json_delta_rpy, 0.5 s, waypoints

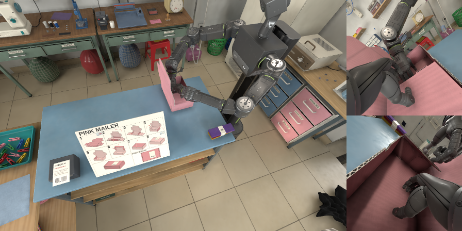R 572 -47 834, 3 0 -100, 14 99 0, 53, tips 13 7 104, 18 73 105, 3 72 105, -11 72 102, -23 74 92. L 564 38 916, 4 -24 -97, -17 96 -24, 24, tips 14 -14 90, 13 -65 91, 5 -37 62, -8 -34 56, -18 -32 50. Base. Camera 870 713 1777, -21 -50 -84, -95 30 6

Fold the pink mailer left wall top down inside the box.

{"right": {"position": {"x": -0.4, "y": -0.4, "z": -17.8}, "rotation": {"roll": -1.2, "pitch": 0.3, "yaw": 0.3}, "grip": 0.76, "thumb": {"thumb_x": -4.0, "thumb_y": -2.0, "thumb_z": 1.0}, "index": {"index_x": 2.4, "index_y": 9.2, "index_z": -0.3}, "middle": {"middle_x": -0.3, "middle_y": 2.5, "middle_z": 1.5}, "ring": {"ring_x": 0.0, "ring_y": 0.1, "ring_z": 0.4}, "little": {"little_x": 0.1, "little_y": 0.2, "little_z": 0.0}}, "left": {"position": {"x": 0.7, "y": 36.1, "z": 30.9}, "rotation": {"roll": -0.1, "pitch": 0.0, "yaw": 0.0}, "grip": 0.31, "thumb": {"thumb_x": 2.0, "thumb_y": 1.5, "thumb_z": 0.9}, "index": {"index_x": -0.1, "index_y": 0.0, "index_z": 0.5}, "middle": {"middle_x": 0.0, "middle_y": 0.0, "middle_z": 0.5}, "ring": {"ring_x": -0.1, "ring_y": -0.3, "ring_z": 0.1}, "little": {"little_x": 0.3, "little_y": 0.0, "little_z": 0.8}}}
